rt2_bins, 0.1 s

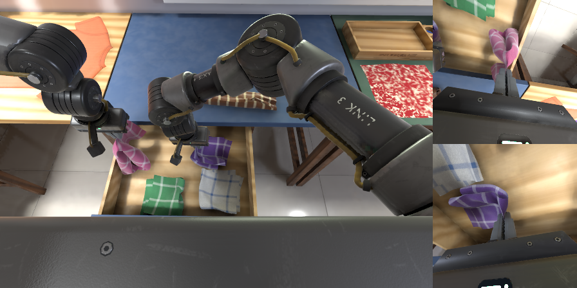R 451 64 716, 18 -15 -97, 12 98 -13, 3. L 419 278 846, 19 7 -98, 0 100 7, 2. Base. Head 0 62. Camera 114 1 1358, 47 0 -88, 0 -100 0

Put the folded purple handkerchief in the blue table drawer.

0 128 131 125 130 128 128 241 128 128 128 128 128 128 248 128 128 128 128 128
